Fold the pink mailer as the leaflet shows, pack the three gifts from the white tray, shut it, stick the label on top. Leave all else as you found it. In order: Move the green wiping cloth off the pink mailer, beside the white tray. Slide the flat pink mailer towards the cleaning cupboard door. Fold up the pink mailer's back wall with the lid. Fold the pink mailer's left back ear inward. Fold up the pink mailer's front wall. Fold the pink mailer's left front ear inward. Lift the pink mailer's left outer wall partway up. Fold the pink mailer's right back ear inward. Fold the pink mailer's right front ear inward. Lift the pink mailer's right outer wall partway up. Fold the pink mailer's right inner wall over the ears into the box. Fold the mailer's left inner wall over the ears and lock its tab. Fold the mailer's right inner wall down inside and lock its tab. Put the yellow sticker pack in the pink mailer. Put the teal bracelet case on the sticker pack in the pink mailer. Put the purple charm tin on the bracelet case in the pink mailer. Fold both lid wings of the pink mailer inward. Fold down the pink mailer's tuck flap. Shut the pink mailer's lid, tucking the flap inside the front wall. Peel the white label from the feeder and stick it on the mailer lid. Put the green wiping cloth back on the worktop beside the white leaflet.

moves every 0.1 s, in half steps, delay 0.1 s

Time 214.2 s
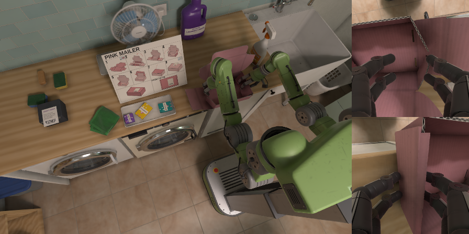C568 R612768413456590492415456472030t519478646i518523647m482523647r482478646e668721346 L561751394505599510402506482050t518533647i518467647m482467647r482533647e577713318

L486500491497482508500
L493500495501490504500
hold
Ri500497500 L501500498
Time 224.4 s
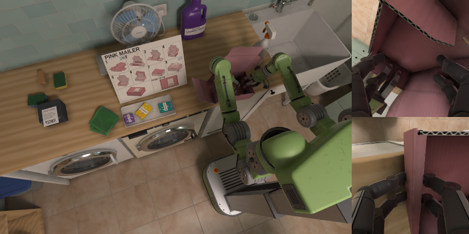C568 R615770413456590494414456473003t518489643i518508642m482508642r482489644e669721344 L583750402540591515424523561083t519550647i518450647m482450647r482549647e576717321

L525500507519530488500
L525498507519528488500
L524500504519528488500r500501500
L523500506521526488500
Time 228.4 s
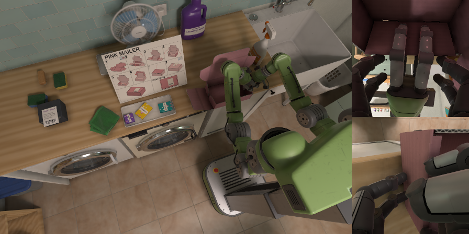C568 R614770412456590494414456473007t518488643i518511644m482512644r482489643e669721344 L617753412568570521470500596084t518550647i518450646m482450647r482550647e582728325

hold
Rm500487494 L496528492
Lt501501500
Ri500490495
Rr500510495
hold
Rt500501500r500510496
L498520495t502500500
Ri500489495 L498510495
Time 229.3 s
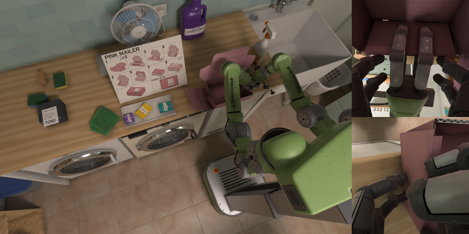C568 R614770412456590494414456473007t518489643i518512644m482512644r482490643e669721345 L617753412568570521470501595084t518550646i518450646m482450647r482550647e582728325

L499502496
L499496496
Rr500509496 L495494496
L491496495
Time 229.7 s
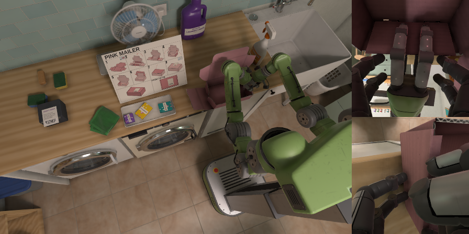C568 R614770412456590494414456473007t518489643i518511644m482512644r482490643e669721344 L617752412568571520471501596084t519550646i518450647m482450647r482550647e582727325

L493504495
L497512497
L497516497
L496522494
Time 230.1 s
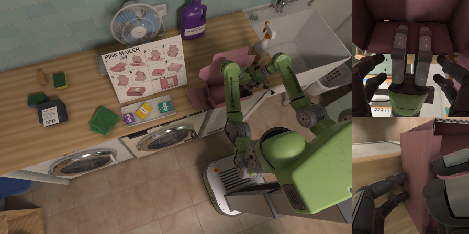C568 R614770412456590494414456473007t518488643i518511644m482512644r482489643e669721344 L616752412568570521471500596084t519550646i518449647m482450647r482550647e581727325

Rm500486493 L496526494i500501500
L496532494
Rr500509497 L496536492
L494540492
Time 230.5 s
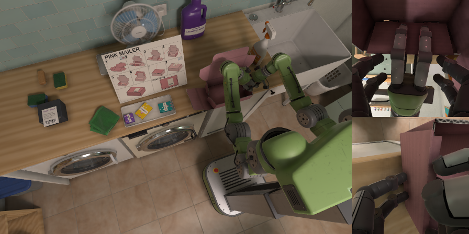C568 R614770412456590494414456473007t518488643i518511644m482512644r482489643e669721345 L616752412568570521470500595085t518550646i518449646m482450647r482550647e581728325

L494542492t501500501
Li500501502
hold
Li500502502
Rt500503499i500485493m500482491r500512495 Lt502500500
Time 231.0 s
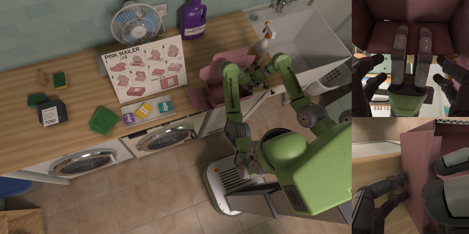C568 R614770412456590494414456473007t518488643i518511644m482512644r482489644e669721345 L616752412569570521470501595085t518550647i518449646m482450647r482550647e581728325

Rt500509496i500478488m500476486r500519491 Li500502502
Rm500475486r500520490
R503508499i500477487m500474485
R503512499 Lt503499500
R503516499 Li500502503
R503520499
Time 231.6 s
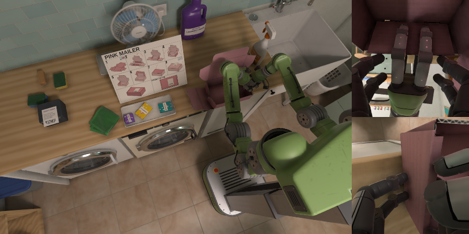C568 R614770412456590495414456473005t518490642i518511644m482512644r482490643e669721345 L616752412569570520470501596085t518551647i518450646m482450647r482550647e581727325

R503524499
R503528499m500473484
Rt500508496i500478488m500476487r500520489 Lt503497500i500500502
Rr500520490
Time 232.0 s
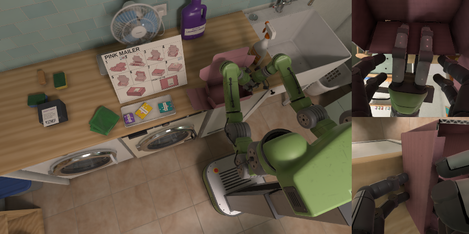C568 R614770412456589495414456473005t518491641i518512644m482513644r482491642e669722345 L616752411569570520471501596085t518552647i518452647m482450647r482550647e581727326

Lt503496500i500499501
R501526498 Li500499501
Rt500504499i500480491m500478490r500516493 Lt502495500
R501522498t500501500i500485493m500483492r500512495 Li500499501
R501518498t500499501i500488495m500486494r500509497
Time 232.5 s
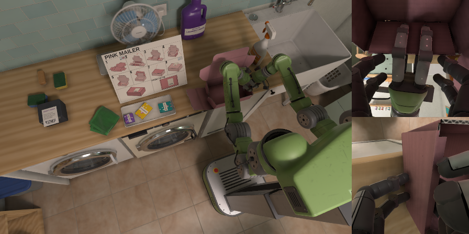C568 R615770412455589495414456473005t518492641i518512644m482514644r482491642e669722345 L616752411569570520471501596085t519552646i518451647m482450647r482550647e581727326

R501514498t500497502i500491497m500489496r500506499 Li500498502
R501510498t500497502i500492497m500490496r500504499 Lt502495501
R501506498t500497502i500494498m500492497r500503499
R501502498t500498501i500496499m500494498r500502500
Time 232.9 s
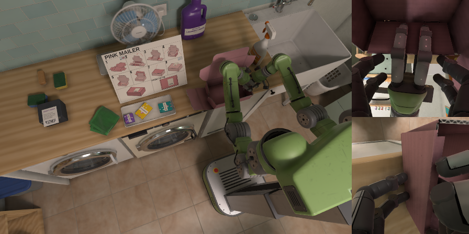C568 R614770412456590495414456473008t518488643i518513644m482514644r482491643e669722344 L616752412569570520471501596085t518550647i518450647m482450647r482550647e581727326

Rt500498501i500497499m500496499r500501500 Lt502496500i500500501
Ri500499499m500497499r500500501
Rt500497501i500498499
Rt500495503i500505503m500504502r500491504 Li500501501
Ri500506503m500505502r500490504 Lt502497500
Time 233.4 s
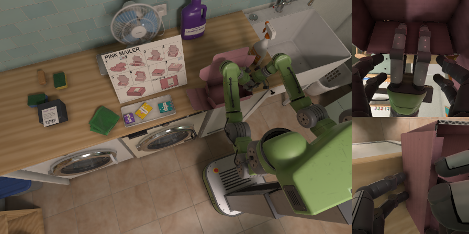C568 R615770412456590494414456473012t518485644i518514644m482515645r482489644e669721344 L616752412569570520471501596085t518549647i518449647m482450647r482550647e581727325

Rm500505502
Ri500502500m500502501r500498500
Rm500499500
Ri500499500m500499500 Li500502501
hold
R497502503
R494502504 Li500502502
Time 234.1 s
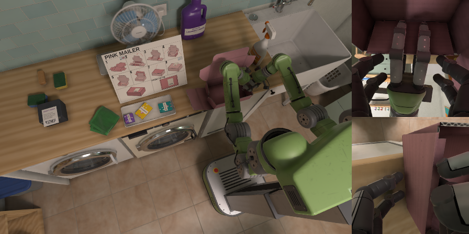C568 R615770412456590494414456473021t518481647i518518647m482518647r482482647e669721344 L616752412569570521471501596085t518550646i518449646m482450647r482550647e581727325

Lt502497500
Li500502502
hold
Li500503502
L496538492
L496532492
L498526493t502497501
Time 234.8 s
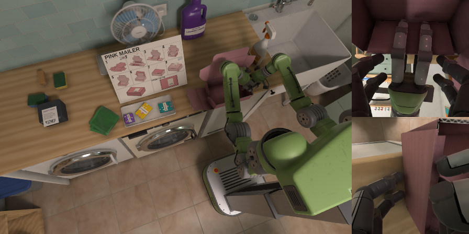C568 R614770412456590494414456473020t518482647i518518647m482518647r482482647e669721345 L616752412569570520471501596085t518550646i518449646m482450647r482550647e581727325

L500520494
L499512496
L501506496
Rt501500500 L501500496i500503501
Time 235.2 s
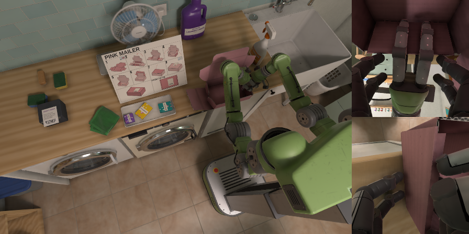C568 R614770413456590494414456473020t518482647i518518647m482518647r482482647e669721345 L616752412568571520471501596084t519550647i518450647m482450647r482550647e581727325

L501496496t502498500
L501492496i500500499
Li500498499
Rm500499499 Lt499500500
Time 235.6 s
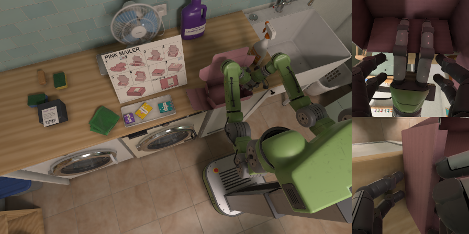C568 R614770413456590494414456473020t519482646i518518647m482519647r482482647e669721345 L616751412567571520471501596080t521548647i518452648m482450647r482550647e581727325

Rt499500500i500500499 L501498498t498502500
Rm500498499
hold
Ri500499500
R501496498 L501500498499500502500
